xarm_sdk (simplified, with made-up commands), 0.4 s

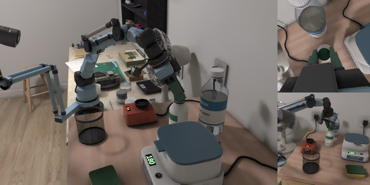R 526 -212 157, 47 16 -87, 32 -95 0, 34. Camera 674 -913 519, -35 82 -45, 93 37 -3
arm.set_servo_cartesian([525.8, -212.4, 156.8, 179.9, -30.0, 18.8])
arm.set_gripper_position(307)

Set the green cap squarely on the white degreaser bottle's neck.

arm.set_servo_cartesian([528.1, -212.9, 150.7, 180.1, -30.0, -12.0])
arm.set_gripper_position(0)
